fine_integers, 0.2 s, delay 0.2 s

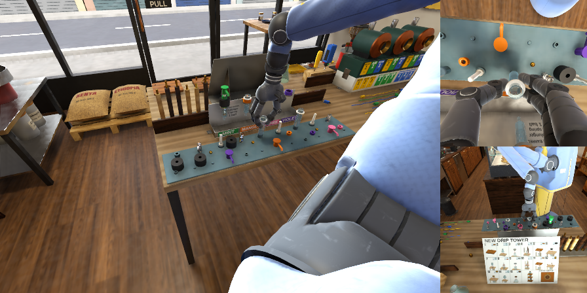R 489 -697 892, 3 5 -100, 42 91 5, 17, tips 0 -21 177, 15 18 178, -15 19 178. Base. Camera 113 -68 1374, 54 -52 -66, -70 -71 0
48915,-69738,89150,6679,30515,786,1676,0,-2085,17697,1517,1807,17845,-1517,1874,17837,0,0,0

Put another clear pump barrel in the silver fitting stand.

48913,-69769,90584,6679,30511,795,2,0,-1204,17455,1517,1228,17648,-1517,1444,17648,1,7,1
